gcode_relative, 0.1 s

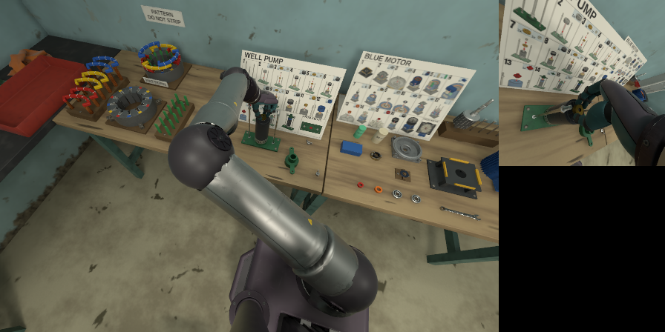R 551 283 174, -7 -10 -99, 85 -52 -1, 16, tips 15 31 125, 24 62 125, 6 62 124, -10 42 56, -22 42 51. Base. Head 17 61. Camera 4 176 777, 46 14 -88, 29 -96 0

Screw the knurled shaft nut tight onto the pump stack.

G91 G1 X-0.1 Y-0.8 Z0.0 A-0.2 B0.3 C-11.9 S0.8
